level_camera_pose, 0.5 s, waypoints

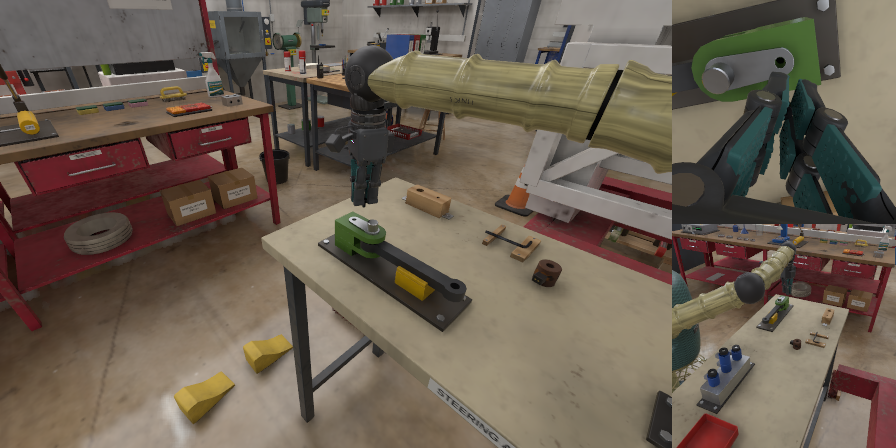R 60 309 588, 1 100 1, -25 -1 97, 6. Camera 1323, 0 54 84, 100 0 0
R515577397501600501475499597006

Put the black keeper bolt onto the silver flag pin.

R510579393500600500465500594000
